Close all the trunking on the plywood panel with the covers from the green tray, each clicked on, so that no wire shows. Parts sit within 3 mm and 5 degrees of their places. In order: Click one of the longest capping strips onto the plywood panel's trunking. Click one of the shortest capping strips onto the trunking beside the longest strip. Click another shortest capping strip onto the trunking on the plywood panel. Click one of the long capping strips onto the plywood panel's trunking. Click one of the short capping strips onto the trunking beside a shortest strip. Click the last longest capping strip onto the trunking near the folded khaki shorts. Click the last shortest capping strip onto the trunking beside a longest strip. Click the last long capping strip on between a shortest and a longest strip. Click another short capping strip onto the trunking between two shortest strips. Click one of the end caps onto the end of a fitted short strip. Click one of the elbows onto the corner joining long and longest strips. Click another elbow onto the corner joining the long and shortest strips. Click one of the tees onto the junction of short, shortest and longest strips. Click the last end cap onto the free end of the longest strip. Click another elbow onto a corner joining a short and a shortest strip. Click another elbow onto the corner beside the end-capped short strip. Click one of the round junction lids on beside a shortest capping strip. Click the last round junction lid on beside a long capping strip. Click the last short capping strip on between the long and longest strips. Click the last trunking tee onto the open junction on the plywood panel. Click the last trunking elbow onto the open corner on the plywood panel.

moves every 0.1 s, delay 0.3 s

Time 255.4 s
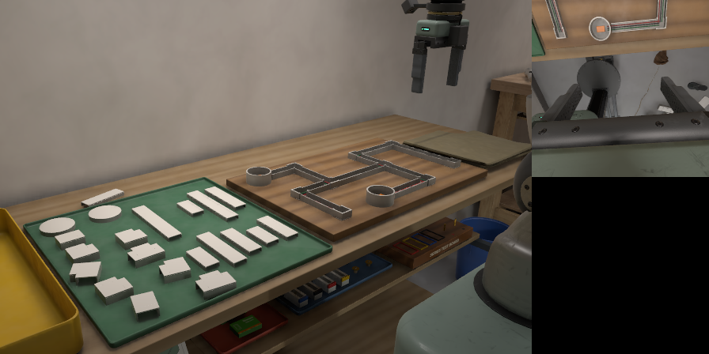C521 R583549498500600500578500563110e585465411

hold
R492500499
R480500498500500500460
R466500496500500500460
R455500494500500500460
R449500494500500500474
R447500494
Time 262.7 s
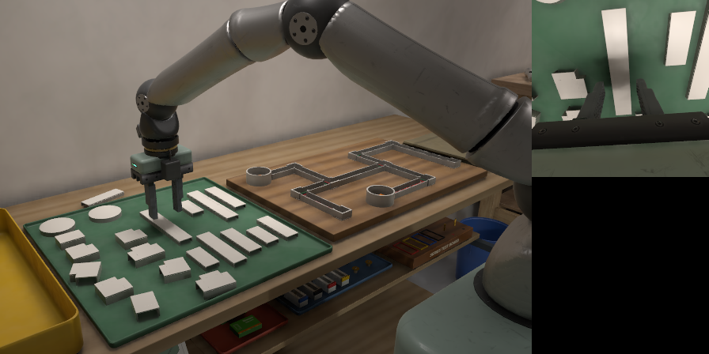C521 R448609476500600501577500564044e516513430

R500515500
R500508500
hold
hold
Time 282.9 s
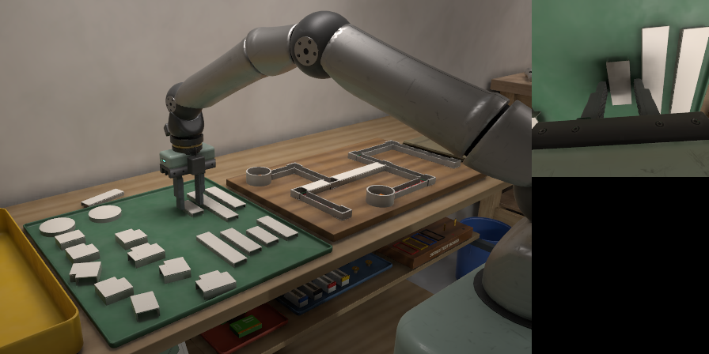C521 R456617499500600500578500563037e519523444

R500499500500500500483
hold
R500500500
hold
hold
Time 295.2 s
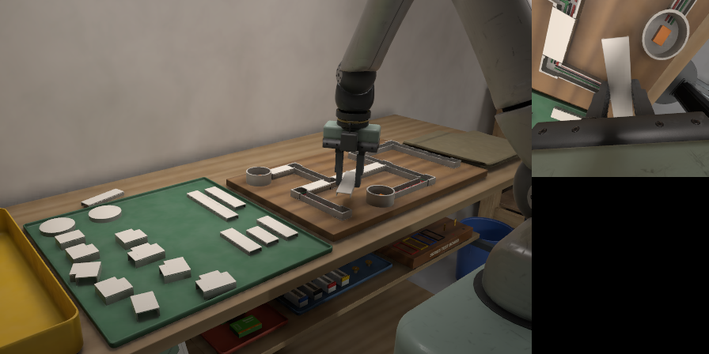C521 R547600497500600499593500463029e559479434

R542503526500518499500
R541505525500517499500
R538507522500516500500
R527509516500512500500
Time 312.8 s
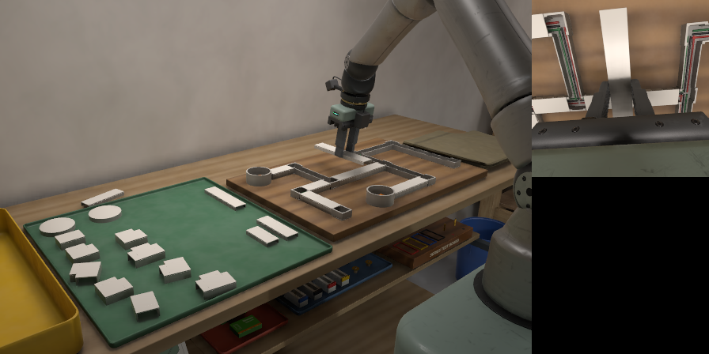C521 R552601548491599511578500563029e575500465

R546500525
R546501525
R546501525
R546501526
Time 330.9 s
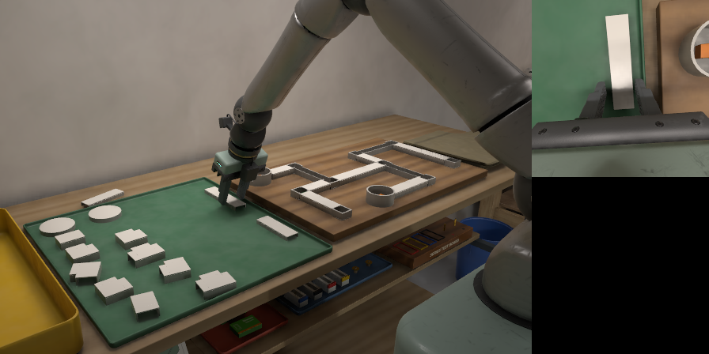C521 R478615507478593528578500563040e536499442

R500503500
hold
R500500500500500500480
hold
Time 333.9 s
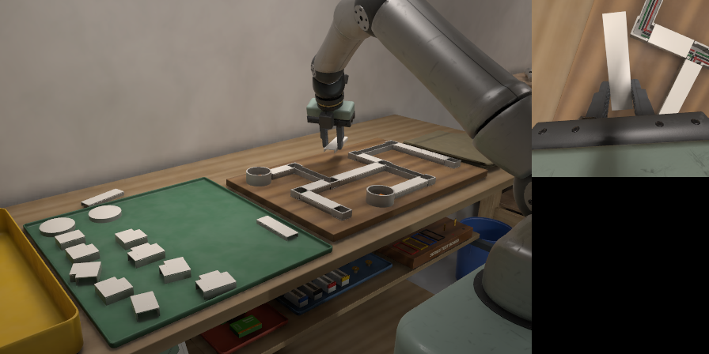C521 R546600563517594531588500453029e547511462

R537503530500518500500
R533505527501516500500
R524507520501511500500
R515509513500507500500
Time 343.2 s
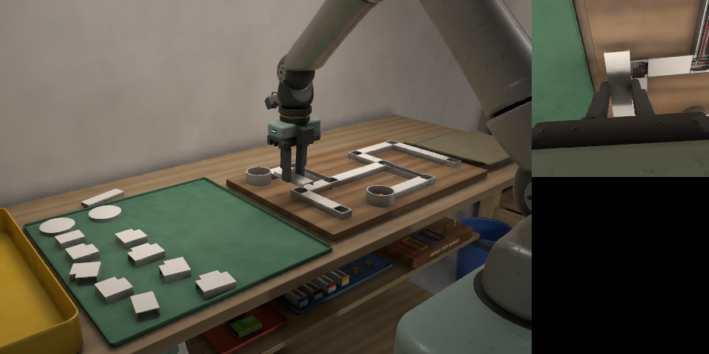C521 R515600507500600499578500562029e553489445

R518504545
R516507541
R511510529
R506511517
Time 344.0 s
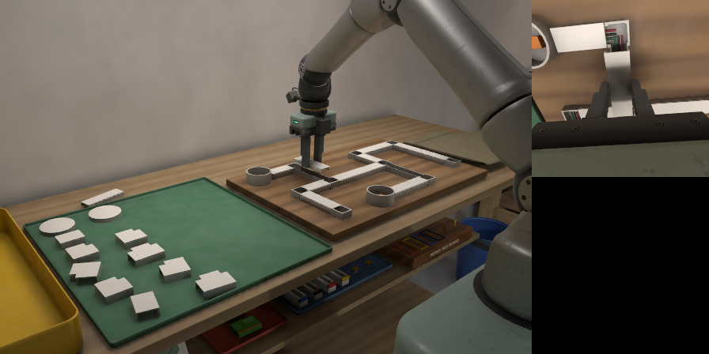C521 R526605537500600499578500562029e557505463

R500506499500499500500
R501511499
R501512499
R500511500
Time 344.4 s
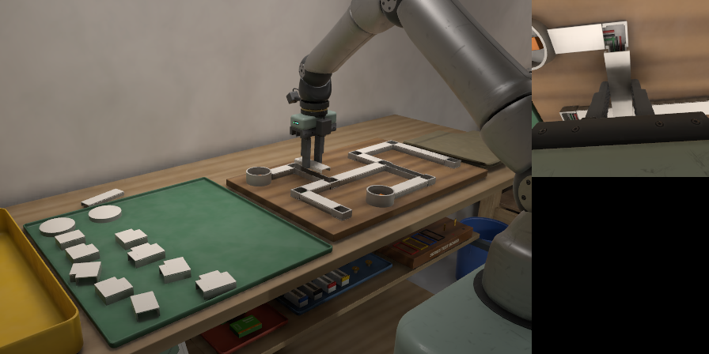C521 R526606537500600500578500563029e557505463

R499512500
R500514500
R500515499
R500520500
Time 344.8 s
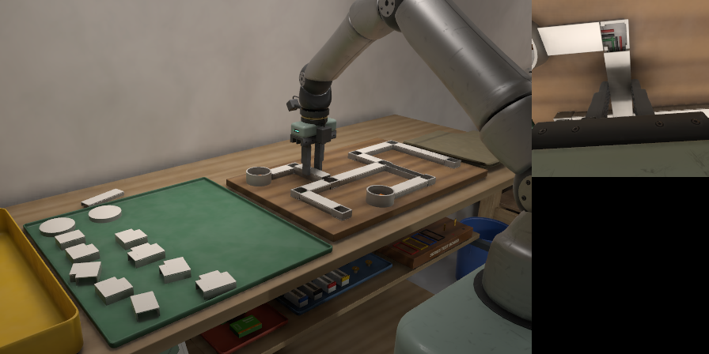C521 R527611537500600500578500563029e556507464

R500521499
hold
hold
R500510499
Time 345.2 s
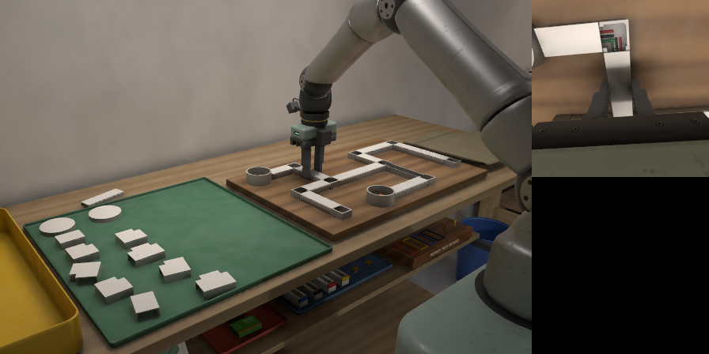C521 R527611537500600500578500563029e556508465

R500500499
R500498499
hold
hold
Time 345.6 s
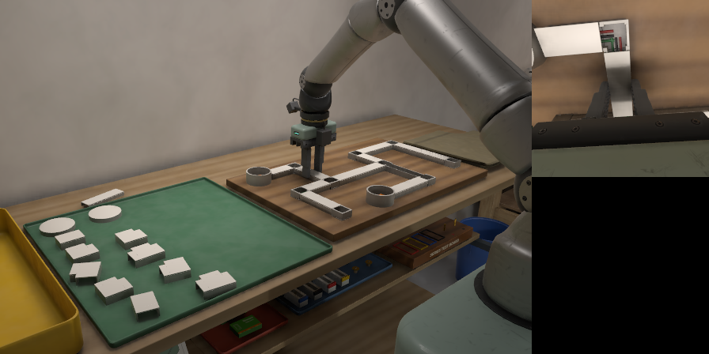C521 R527611537500600500578500563029e556507464

R500500500500500500500
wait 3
R500500500500500500510
R500500500500500500509
hold
hold
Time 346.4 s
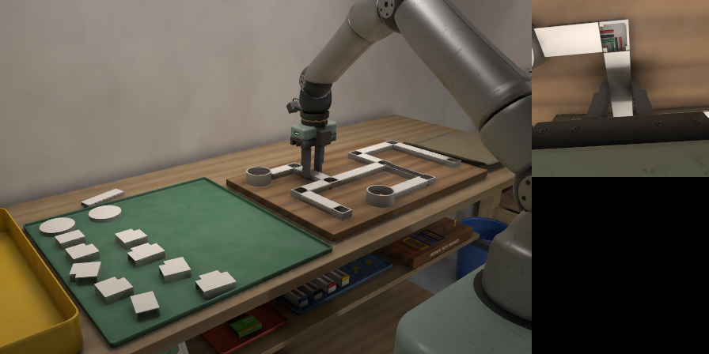C521 R527611537500600500578500563029e556507464

R499495499
R497484498499501500500
R489476493498504499500
R473478484497510498500
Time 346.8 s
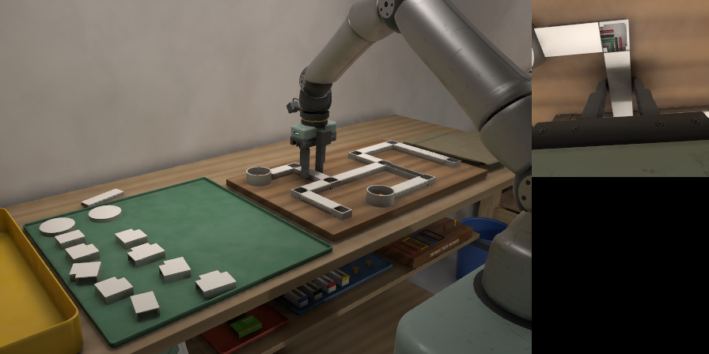C521 R527611537500600500578500563038e556507464

R460485476495514497511
R456491472494516496500
R455496472493516496500
R454498472493516497500
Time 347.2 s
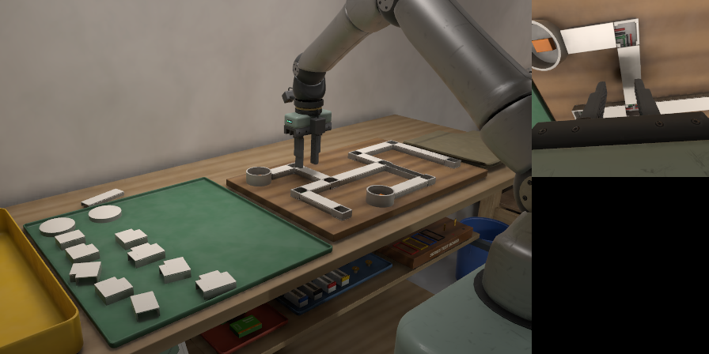C521 R518602532502600496584501555043e551505459

R454500472493517498500
R454500471493517498500
R453501471493517498500
R453501472493517499500
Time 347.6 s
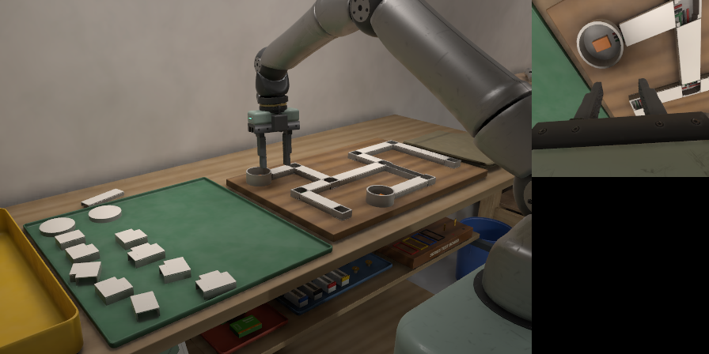C521 R499600519505599485595500532049e540510456

R454500471492517500500
R454500471492517500500
R453500471493517501500
R453500471493517501500
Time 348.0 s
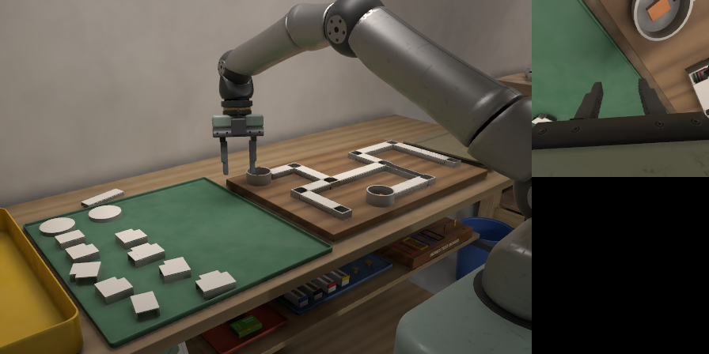C521 R478600506502597474600500507049e531519454

R453500471492517502500
R453501472492517502500
R453500472493517503500
R453500471494517503500
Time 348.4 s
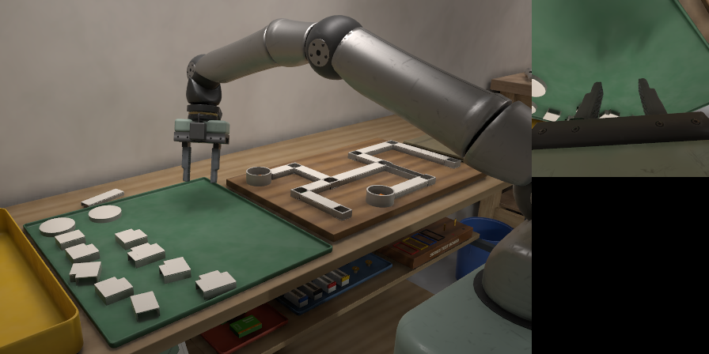C521 R457600493493593464598500481049e524528452

R453500471494517503500
R454501472493517504500
R454501472494517505500
R453502471494517505500
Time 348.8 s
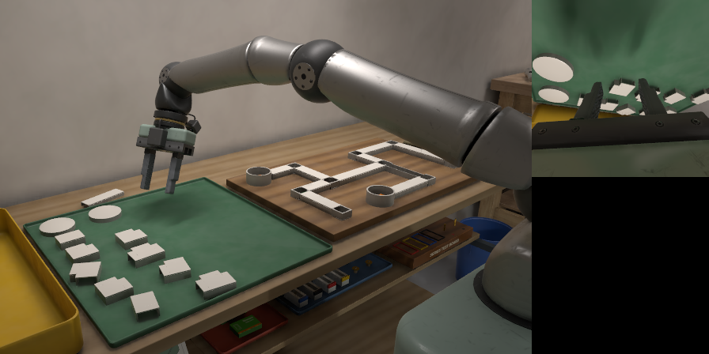C521 R437600480480588458590500456049e517536448

R453503472494517505500
R456507474495516505500
R463510478497513505500
R476514486498509503500
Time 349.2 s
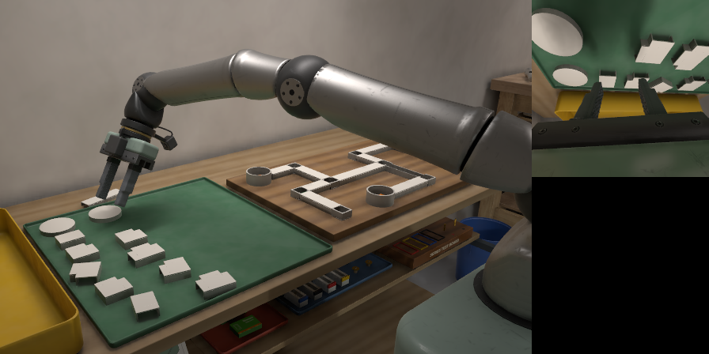C521 R416601467463582457576500435049e512541443

R488513493499505502500
R495507498
hold
hold
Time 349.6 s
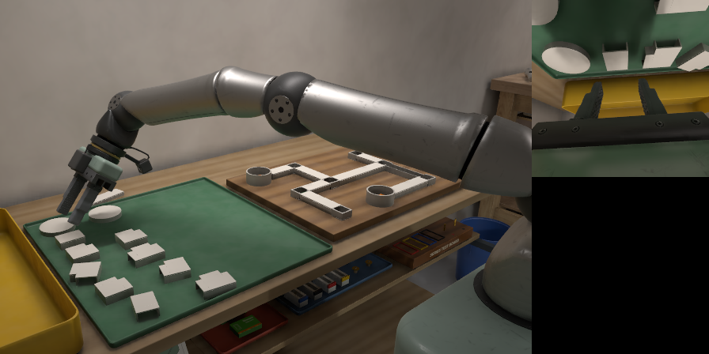C521 R403606459452578460563499423049e509545439

hold
R500508501
R500516502
R500520501499500500500
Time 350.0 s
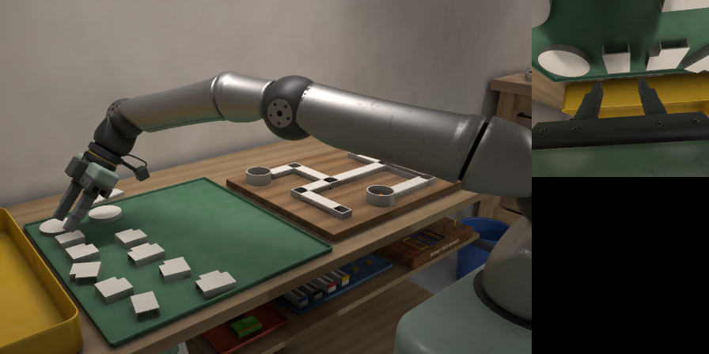C521 R402607459451578461563500422049e509545438

R500516500
R500510500
hold
hold
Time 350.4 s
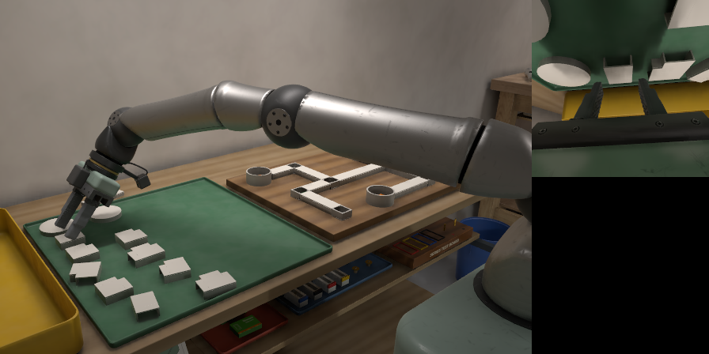C521 R402613459451578460563500422049e508551439

R500500500500500500476
hold
hold
hold
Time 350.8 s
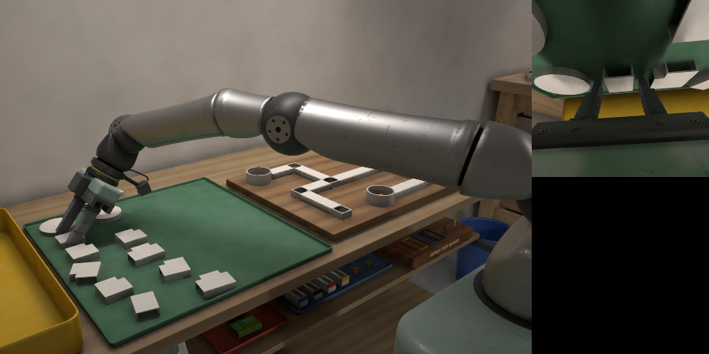C521 R402615459451577460563500422049e508552439

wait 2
R501488500
R505475501500498500500
R521469504500493500500
R538473507500488500500
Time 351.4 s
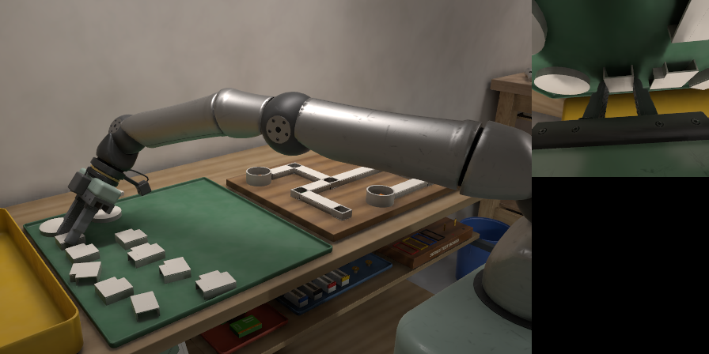C521 R402615459451577460563500422034e508550439

R549479508500484500500
R554489508500482499500
R556495509500481499500
R556497510500481500500
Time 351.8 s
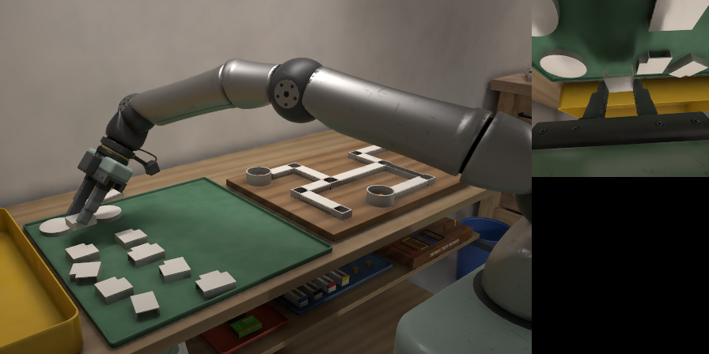C521 R414602461456577455572501431034e515531443

R556499509499481500500
R557501509499481499500
R557501510500481499500e515487507
R556501510500480499500
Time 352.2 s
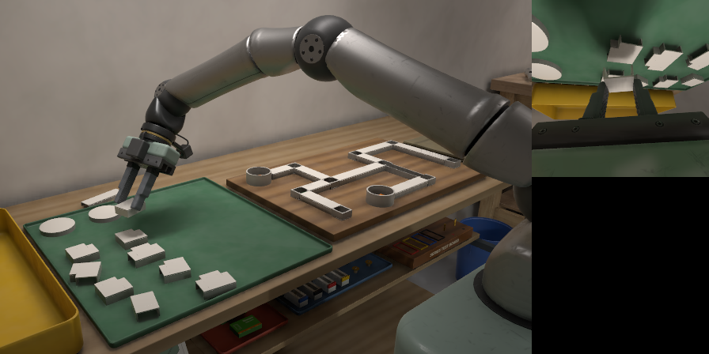C521 R438600465470577445588501453034e525521449

R556500509500480499500
R557500510500481500500
R557500510500481500500
R557501510500481499500
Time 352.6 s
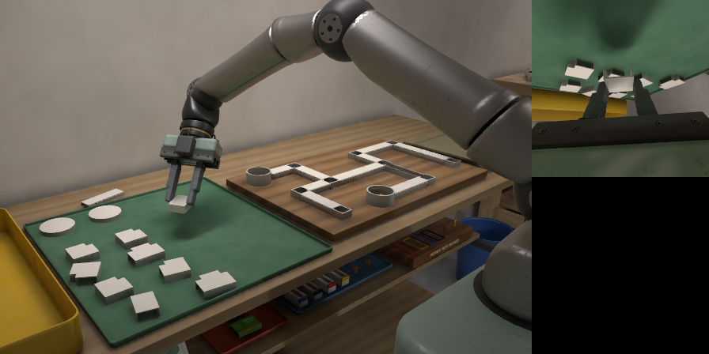C521 R462600469487577438598500480034e532515452

R558501510500481499500
R557500511500481499500
R557501511500480499500
R557501510500480500500
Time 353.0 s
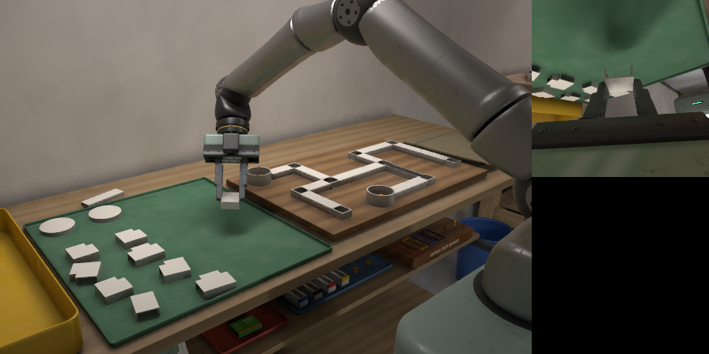C521 R487600474505578437600501508034e540508454

R557501509500481500500
R556501510500481499500
R553502510500482499500
R550503509500483499500
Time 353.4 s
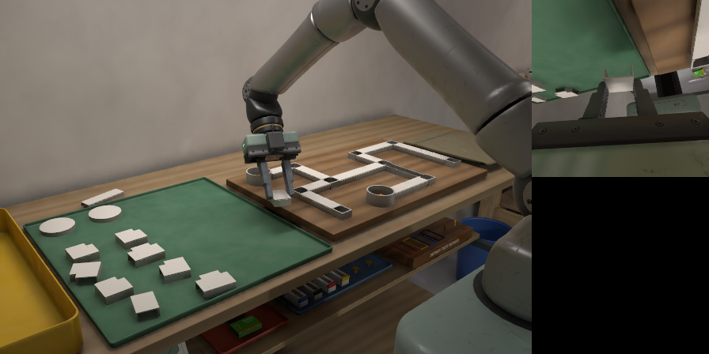C521 R512600478522578441593501536034e547502455

R538504507500487500500
R523506505500492500500
R510504503
R503501501
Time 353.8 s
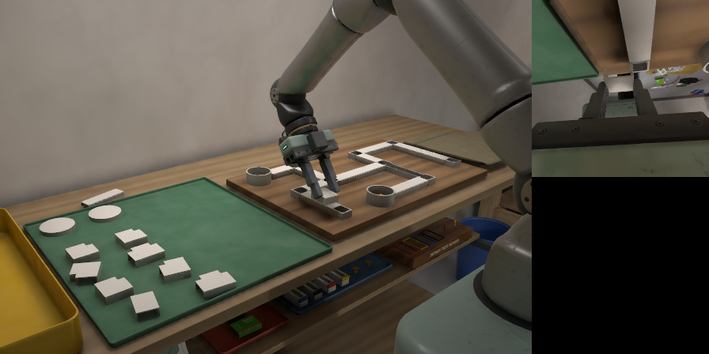C521 R534601482537577448581501559034e552498454

hold
hold
R499505499501500500500
R499510498
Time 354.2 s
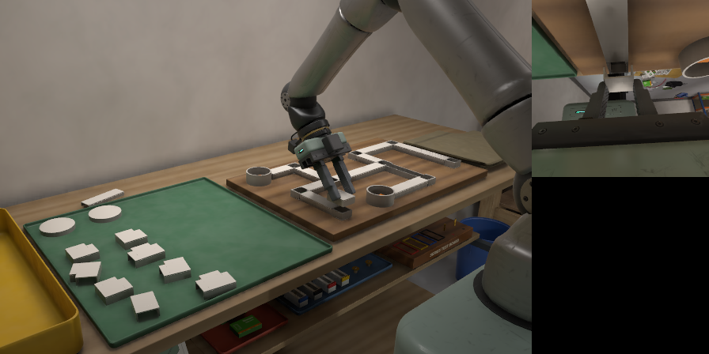C521 R539602483540577450578500563034e553498455

R499512499
R500511500
R500511500
R500512500
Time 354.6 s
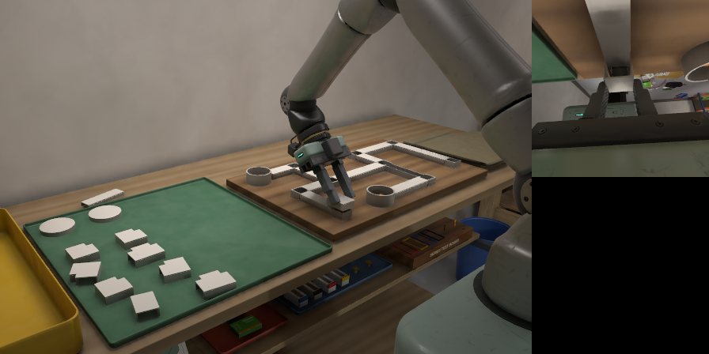C521 R538606482540578451578500563034e552499455

R500515500
R500516500
R500517500
hold
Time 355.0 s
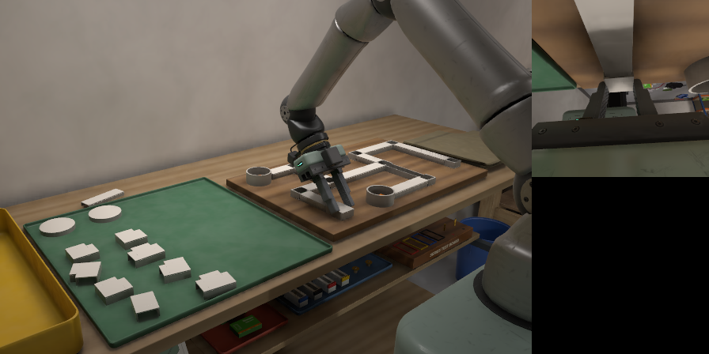C521 R538610482540577451578500563034e551502457

hold
R500508500
R500500500
R500498500
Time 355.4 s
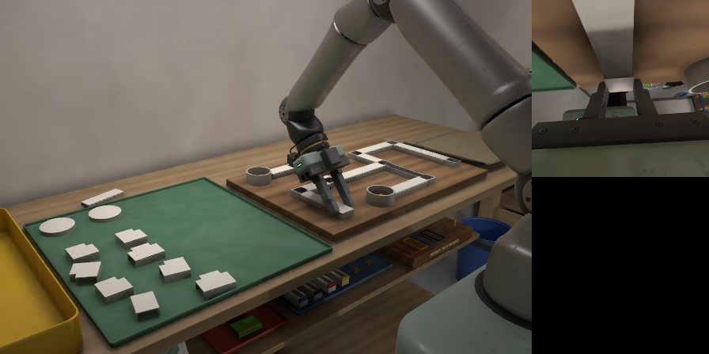C521 R538610482541576450578500563034e550503458

hold
hold
R500500500500500500500
hold
hold
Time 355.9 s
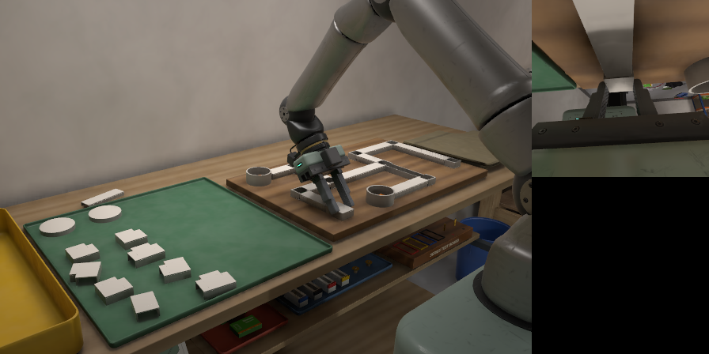C521 R538610482540577450578500563034e551502457

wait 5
R500500500500500500510
R500500500500500500509
hold
hold
R500497500
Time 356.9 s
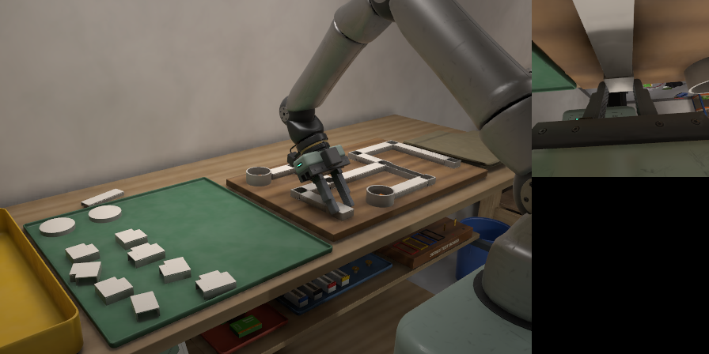C521 R538609482540577450578500563044e551502457

R499487500501500501500
R495477498
R481476489501500501500
R466481481502499501506
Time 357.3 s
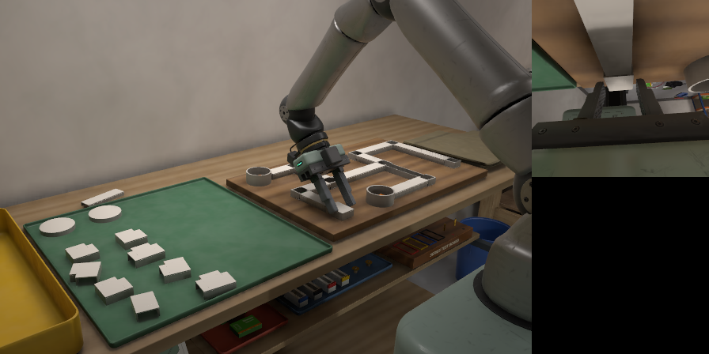C521 R538607483540577451578500563043e551500456

R458488476502499501500
R456495475502500502500
R456499476502501502500
R455500475502500502500
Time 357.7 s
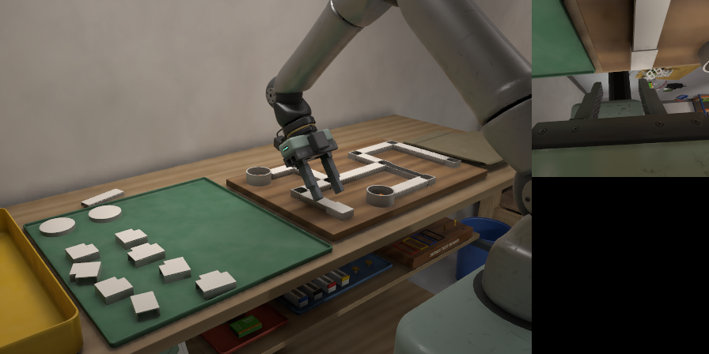C521 R525599475539579453577499563049e548496449

R455500475502500501500
R455500475502500502500
R455501475
R456501475502500502500
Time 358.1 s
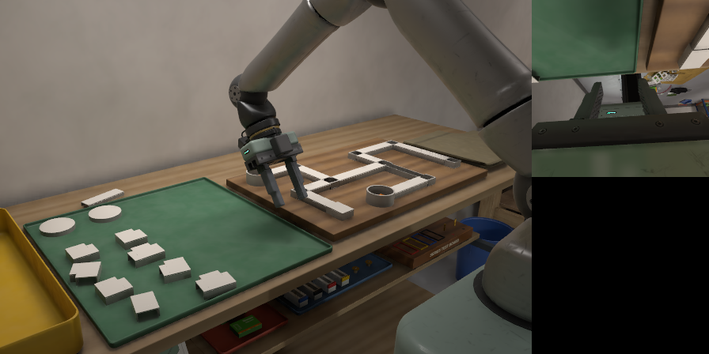C521 R506598464537582456578499563049e540497444

R455501475502500502500
R455500475502500502500
R455500475502501502500
R456500475502501502500
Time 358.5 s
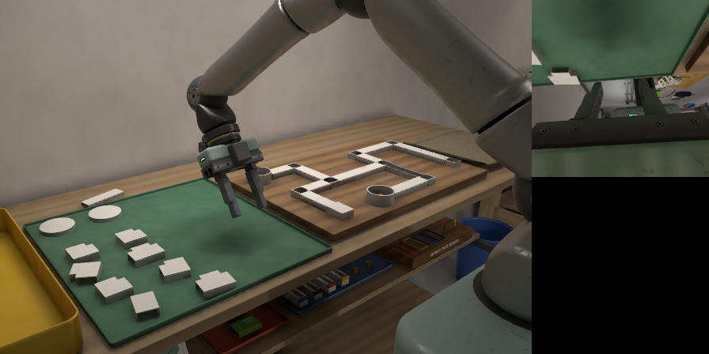C521 R486598453535584458577499563049e532501439

R456500476502500502500
R455501475502500502500
R455501474502500502500
R456501475502500502500
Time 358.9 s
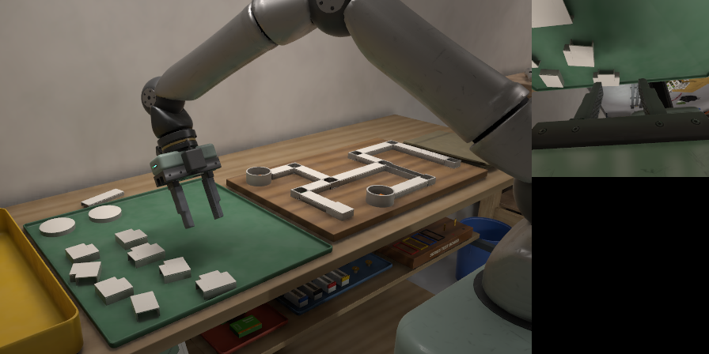C521 R467598442533586461578499563049e522508434

R456503476502500502500
R456506476502500502500
R460513478
R468519482501500501500
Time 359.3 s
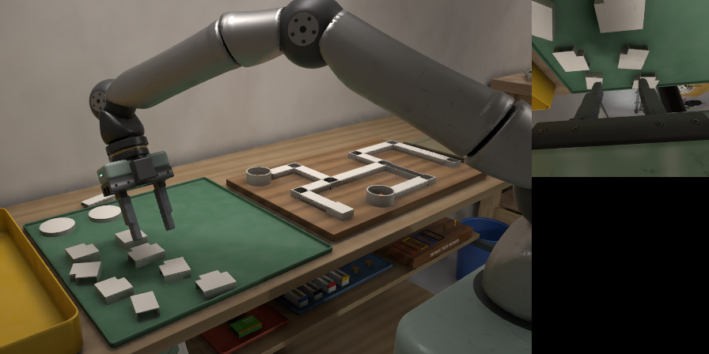C521 R447599431530588463578499563049e511520427

R481521489
R492517496
R498509500500500501500
R499503500
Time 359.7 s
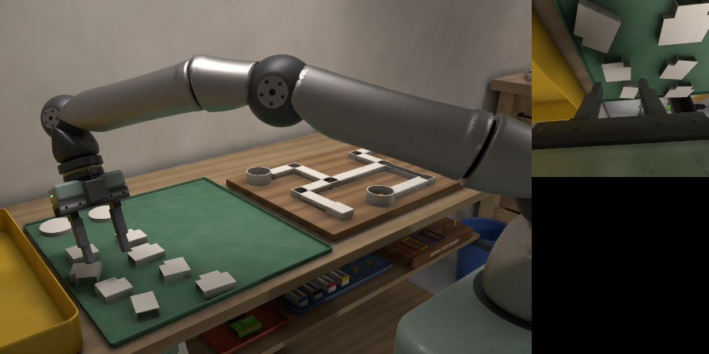C521 R433606423530589465577499563049e502538421

hold
hold
R499507501
R499514502500501501500
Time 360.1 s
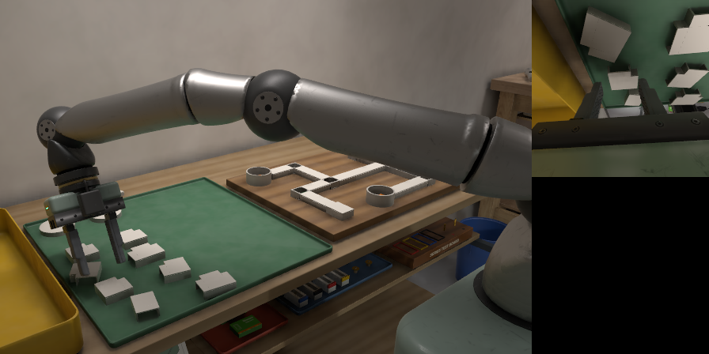C521 R433608423529589465577500563049e502540421

R499519501
R500517500
R499512500
hold
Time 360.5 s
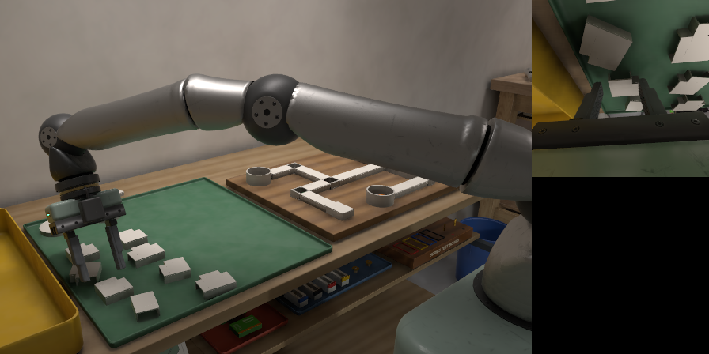C521 R432613423528589465578500563049e502543421

hold
R501500500500500500478
hold
hold
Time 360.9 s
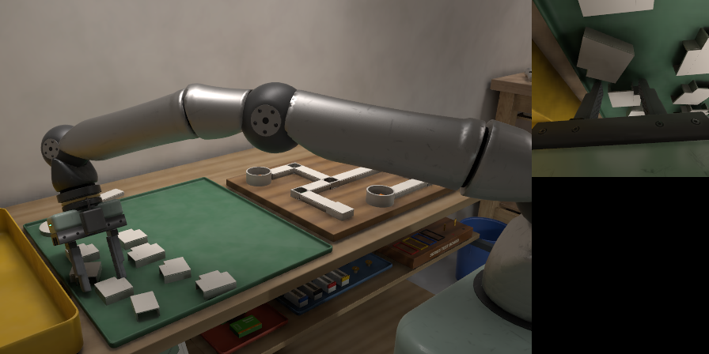C521 R432616423528589465578500563049e501545421

hold
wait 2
R500488501500500500504
R503475503500502500500
R513469513500507500500
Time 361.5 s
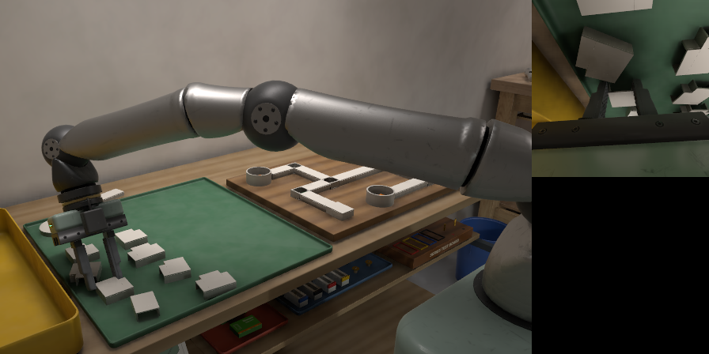C521 R432616423528589465578500563034e501544421

R523470524500512500500
R530477531500516500500
R533486533499518499500
R534493534499519499500
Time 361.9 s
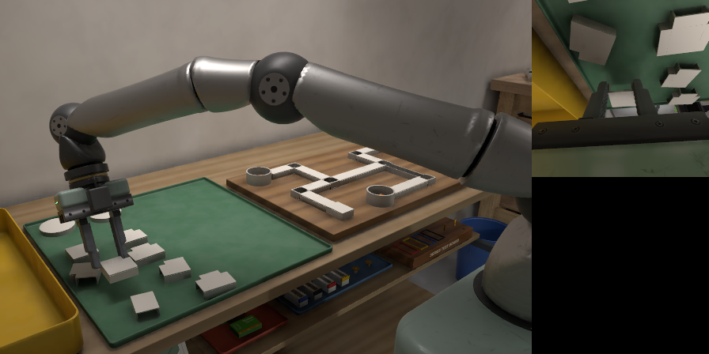C521 R438605429524590462584500554034e507528426

R534496535500519500500
R534498535500518500500
R534499535500518500500
R534500535500518500500
